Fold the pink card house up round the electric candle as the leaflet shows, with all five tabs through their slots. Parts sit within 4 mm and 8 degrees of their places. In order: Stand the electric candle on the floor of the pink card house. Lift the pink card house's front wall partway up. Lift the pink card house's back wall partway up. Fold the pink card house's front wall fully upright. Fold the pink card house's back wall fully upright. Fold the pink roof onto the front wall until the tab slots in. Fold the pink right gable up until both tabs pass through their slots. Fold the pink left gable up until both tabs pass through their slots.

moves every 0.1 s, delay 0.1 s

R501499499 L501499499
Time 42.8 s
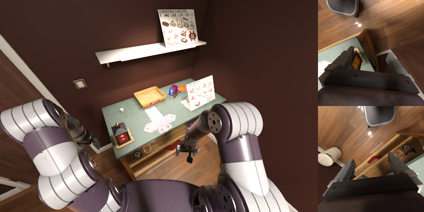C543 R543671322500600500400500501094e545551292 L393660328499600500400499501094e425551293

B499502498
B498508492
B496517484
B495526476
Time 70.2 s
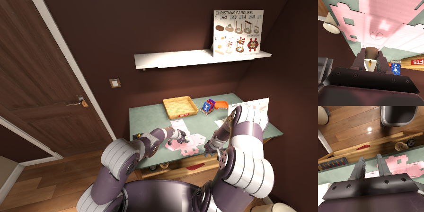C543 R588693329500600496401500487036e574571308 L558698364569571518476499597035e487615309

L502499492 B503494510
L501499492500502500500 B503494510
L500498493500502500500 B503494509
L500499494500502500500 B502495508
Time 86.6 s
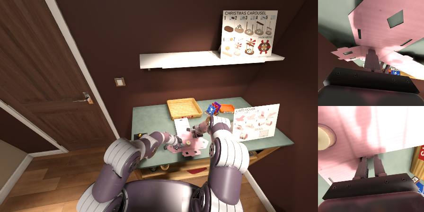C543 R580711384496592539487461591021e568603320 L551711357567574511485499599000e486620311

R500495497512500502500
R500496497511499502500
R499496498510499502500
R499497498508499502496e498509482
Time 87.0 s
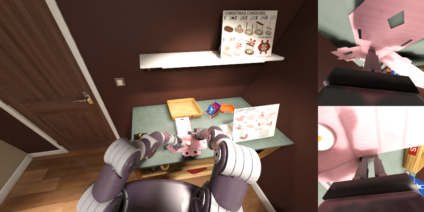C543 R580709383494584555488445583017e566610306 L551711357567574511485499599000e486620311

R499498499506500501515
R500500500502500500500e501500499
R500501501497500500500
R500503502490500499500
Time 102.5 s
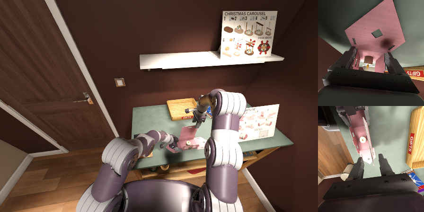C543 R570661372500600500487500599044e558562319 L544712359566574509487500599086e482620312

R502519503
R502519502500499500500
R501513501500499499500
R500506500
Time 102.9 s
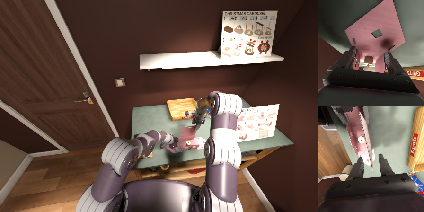C543 R570669373500600499485501599044e559566322 L544712359566574509487500599086e482620312

R499501500500500500500
hold
R500499500500500500497
hold
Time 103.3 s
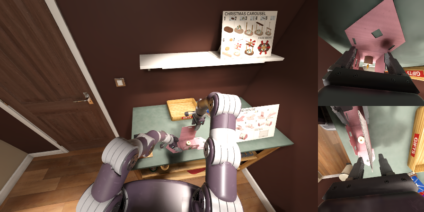C543 R570669373500600499485501599041e559567323 L544712359566574509487500599086e482620312

R500500499500500500497
hold
R499499500500500500497
R499499500
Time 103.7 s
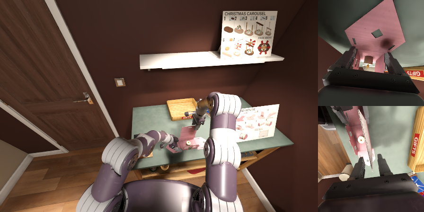C543 R570669373500600499485501599035e559567323 L544712359566574509487500599086e482620312

R500499499500500500497
R500500499
R499500500500500500497
R499499500
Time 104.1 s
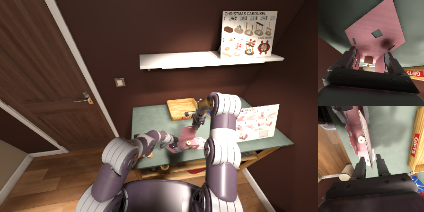C543 R570669373500600499485501599029e559567323 L544712359566574509487500599086e482620312

R500499500500500500497
hold
R500500499500500500497
hold
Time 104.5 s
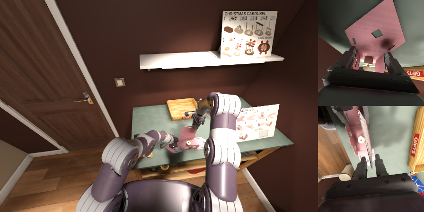C543 R571669373500600499485501599023e559567323 L544712359566574509487500599086e482620312

R499499500500500500497
R499499500
R499499500500500500497
hold
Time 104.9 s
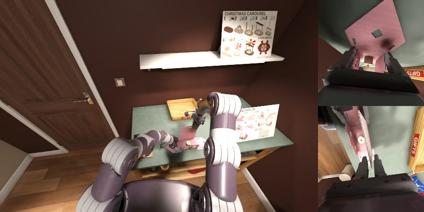C543 R570669373500600499485501599017e559567323 L544712359566574509487500599086e482620312

R500500500500500500497
R500500499
R500500499500500500497
hold
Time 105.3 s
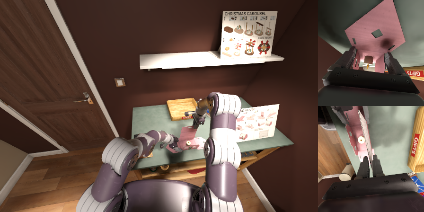C543 R570669373500600499485501599011e559567323 L544712359566574509487500599086e482620312

R499499500500500500497
hold
R500499500500500500497
hold
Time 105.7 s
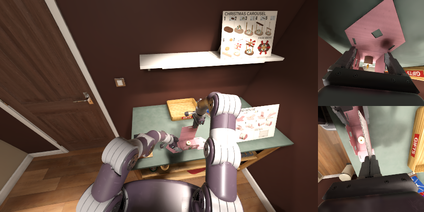C543 R570669373500600499485501599001e559567323 L544712359566574509487500599086e482620312

hold
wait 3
R499499499
hold
hold
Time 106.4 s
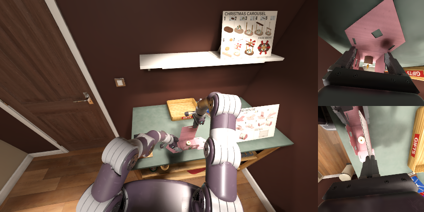C543 R570669373500600499485501599001e559567323 L544712359566574509487500599086e482620312

R500499499
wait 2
R501500491510500501500
R501500482519500503500
R502501481517500503500
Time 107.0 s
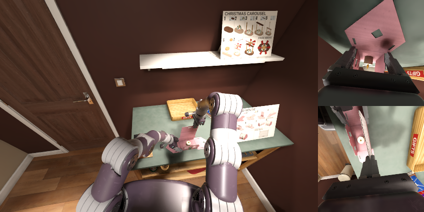C543 R571669371499600509485491598001e560561317 L544712359566574509487500599086e482620312

R501502488512500503500
R501502491510500502500
R500502491509500502500
R500502491508500502500
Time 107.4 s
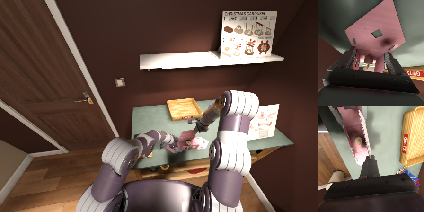C543 R571670365496596528485471595001e563556312 L544712359566574509487500599086e482620312

R500503491508500502500
R501504491508500502500
R501505492508500502500
R500505492509501502500
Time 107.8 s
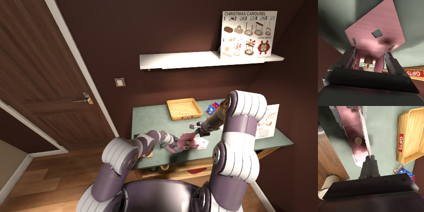C543 R572671362494591540486460590001e565557309 L544712359566574509487500599086e482620312

R500505493509501501500
R500508490513500502500
R501511486519500504500
R501515484522500504500
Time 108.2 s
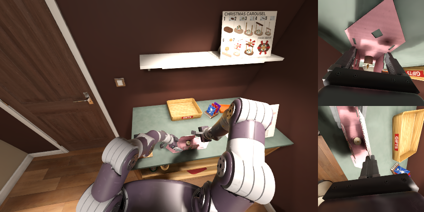C543 R573673357492582556487443581001e568562302 L544712359566574509487500599086e482620312

R501515486522500504500
R499508494515501503500
R498497505
R497493512
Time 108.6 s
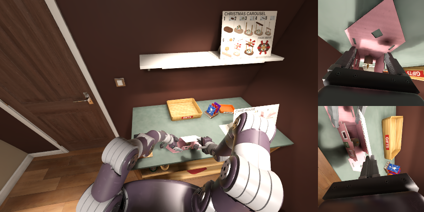C543 R573677353489565576490424564001e573571301 L543712359566575509487500599086e481620312

R496492514
R496493514501500501500
R497495514500500501500
R497495512491500500500
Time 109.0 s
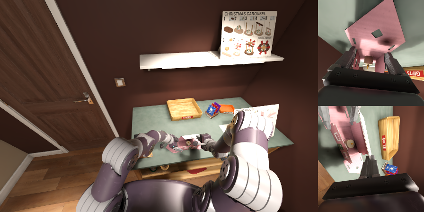C543 R573674358489565575490424564001e571569302 L544712360566574509487500599086e482620312

R496493509481500498500
R496493506478500497500
R497494505479500497500e486485502
R498496505482500498520
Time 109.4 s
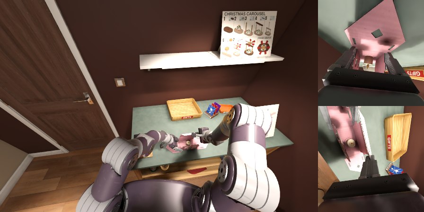C543 R572672362492583555488444582002e564560304 L544712360566574509487500599087e481620312

R500497503489500498500 L498510496
hold
hold
hold
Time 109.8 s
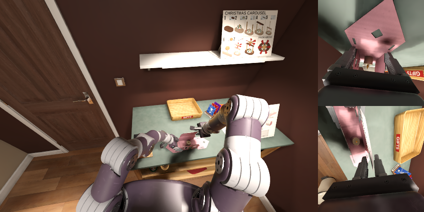C543 R572670363494590543486456589022e564557307 L544712359566574509487500599087e482619312

hold
hold
R500490495498501500500
R500481490496500500489
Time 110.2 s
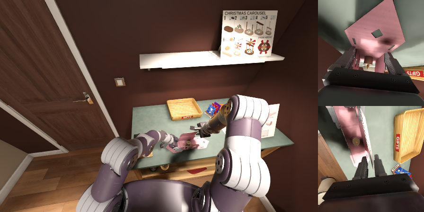C543 R572668362494590542487457589022e564555306 L544712359566574509487500599087e482619312

R501485490493500499500
R500493493491500499500
R500497494490500499500
R500497493489500498489
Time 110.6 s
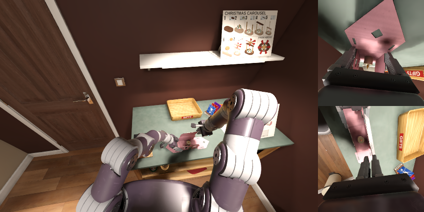C543 R572664358495595531486468594011e563551305 L544712359566574509487500599087e481619312

R500497491484500498500
R502497488479500497500
R504497490483500496500
R502498495492500497500
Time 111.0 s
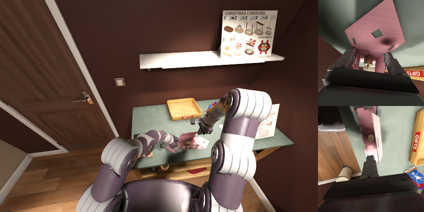C543 R573663354499600507485493599000e561552308 L544712359566574509487500599087e482619312

hold
hold
R498509503
R497517507
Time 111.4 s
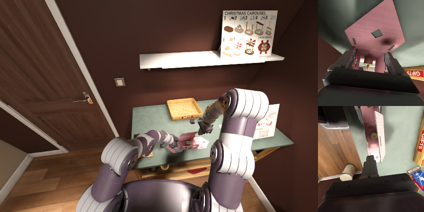C543 R573664354499600505485495599000e561553309 L544712359566574509487500599087e482619312

R497517509
R497512509500500500500
R497508509
R497506508
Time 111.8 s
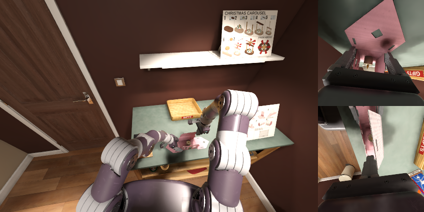C543 R572670358499600505485495599000e561558315 L544712359566574509487500599087e482619312

R498505506
R499507502
R500507499
R501507496
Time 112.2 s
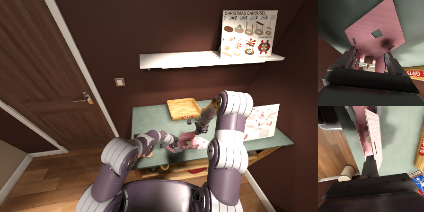C543 R572673360499600505485495599000e561560317 L544712359566574509487500599087e482619312

R501510488
R502513481
R502517479
R502520481
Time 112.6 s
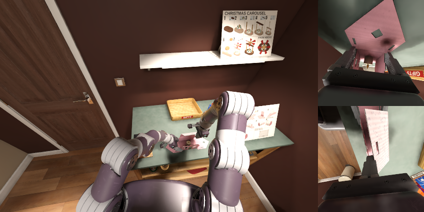C543 R573678353499600506485494599000e563561317 L544712360566574509487500599087e482619312

R502524484
R502527487
R501528490
R500529494
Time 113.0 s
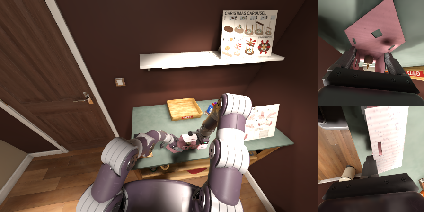C543 R573689347499600505485495599000e566567321 L544712359566574509487500599087e482619312

R499529499
R499526502
R499520503
R499515503
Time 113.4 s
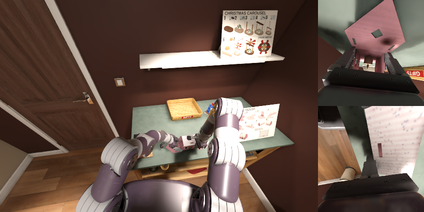C543 R573701347499600505485495599000e567576327 L544712359566574509487500599087e481619312

R499511502
R499509500
R499509499
R500508498
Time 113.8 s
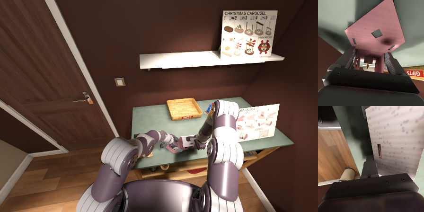C543 R573705348499600505485495599000e568581329 L544712359566574509487500599087e482619312

R500506499
R500504500
R500503500
hold
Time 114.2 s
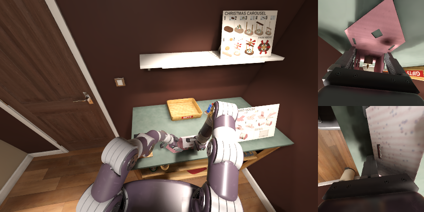C543 R574707348499600505485495599000e568582329 L544712360566574509487500599087e482619312

hold
R500489497
R500476495
R499463498
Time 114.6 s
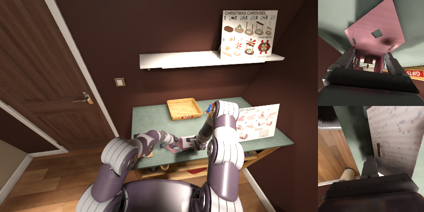C543 R574702347499600506485494599000e568577327 L544712359566574509487500599087e482619312

R498455505499500500500
R497457519497500500500
R495466531495500499500
R495483533496500499500
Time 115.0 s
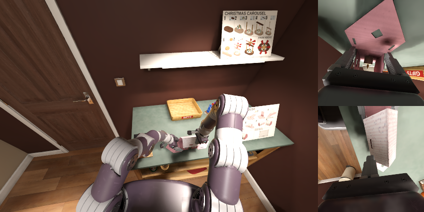C543 R572685354500600502485498599000e563566321 L544712360566574509487500599087e482619312

R496497521
hold
hold
R500499500500500500500
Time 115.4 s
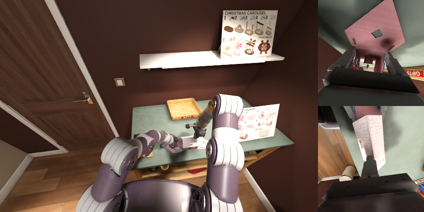C543 R572684359500600501485499599000e562568323 L544712359566574509487500599087e482619312

hold
hold
L500500500500500500500
hold
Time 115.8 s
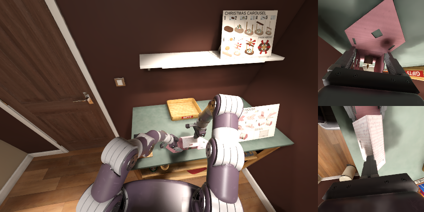C543 R572684359500600500485500599000e562568323 L544711359566574509487500599086e481619312

hold
L499500498
hold
L499501498
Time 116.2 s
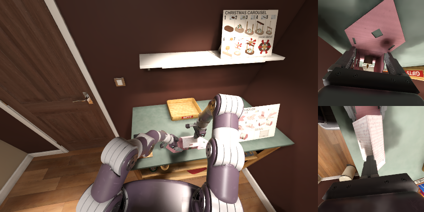C543 R572684359500600500485500599000e562568322 L544711359566574509487500599086e481619311

R498501503 L498505497500500501500
R497503507 L498510496500501502500
R498505506 L498511496
R499507502
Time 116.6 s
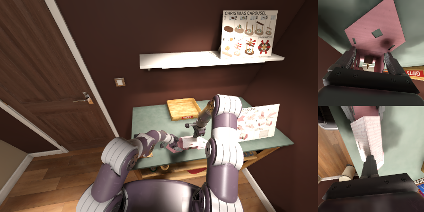C543 R571685362500600500485500599000e562570325 L544712360566574509487500599086e482619312

R500507501
R500507501
R500509501
R500509501
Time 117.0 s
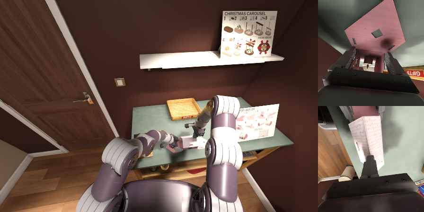C543 R571687362500600501485499599000e562571326 L544712360566574509487500599086e482620313

hold
hold
R500506500499500500500
R502500501499500500510
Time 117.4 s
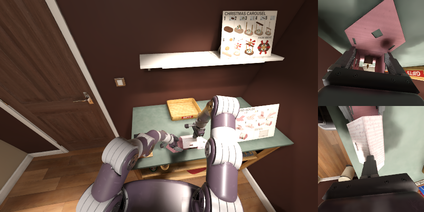C543 R571687362500600500485500599000e562572326 L544712360566574509487500599087e482620313

R506491502500500500507
R517487504501500500532
R530493505500500499500
R539501507500500499540
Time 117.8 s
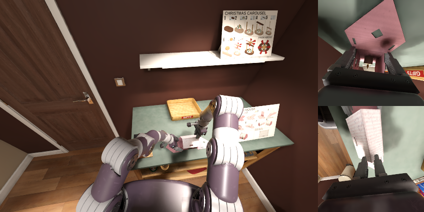C543 R579684363501600500485500599035e566571324 L544711360566574509487500599087e482620312

R542505508500500499530
R541510508500500498522
R538519506
R531528505
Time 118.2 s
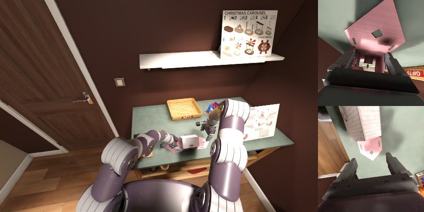C543 R596689366502600500485501599084e576579325 L544712359566574509487500599087e481619312

R523535504501500499500
R516538503
R511537502
R506528500
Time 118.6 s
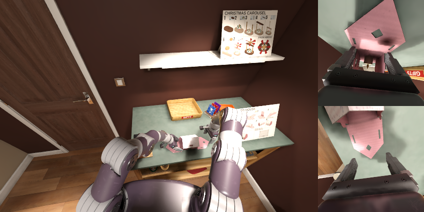C543 R604705368502600500485500599084e582594328 L544712359566574509487500599087e481619312

R501513500
hold
hold
R500500500
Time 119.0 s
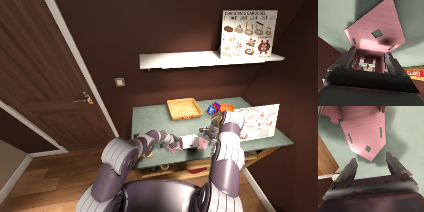C543 R605708368502600500485500599084e583597329 L544712360566574509487500599087e482620312

hold
R499501500
R500507499
R501513498 L498510496
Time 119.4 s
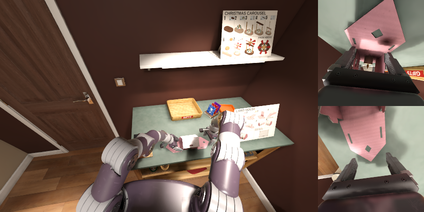C543 R605710368502600500485500599084e583598329 L544712360566574509487500599087e482619312

R501514498 L498509496
R500511498
R500507499
R499504499
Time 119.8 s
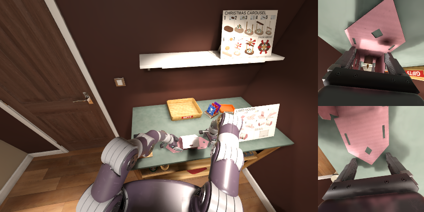C543 R606715367502600500485500599084e583602330 L544712359566574509487500599087e481619312

hold
hold
R496502499
R494502499
R491502498
